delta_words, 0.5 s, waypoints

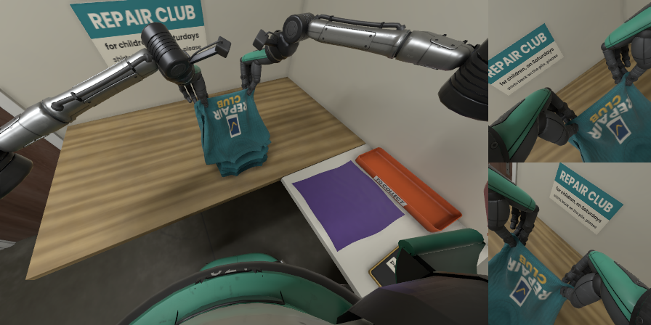R 11 297 521, -19 98 -4, -66 -9 75, 2, tips 16 30 124, 22 47 125, 2 47 126, -13 47 122, -28 49 109. L -119 297 454, 14 98 14, 25 10 -96, 1, tips 16 -31 124, 22 -47 125, 3 -48 127, -13 -47 121, -28 -49 109. Base. Head -9 49. Camera 529, 1 81 59, 100 -1 0

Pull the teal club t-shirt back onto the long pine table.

R left 6 up 55 near 43 tipaway 1 ccw 3 tipleft 2 close 2t502531488i497484492m503492495r500501500l500501500 L left 2 up 54 near 49 tipaway 2 ccw 4 tipleft 1 close 1t503473489i497516492m501509495r500500500l500499500 B500500500
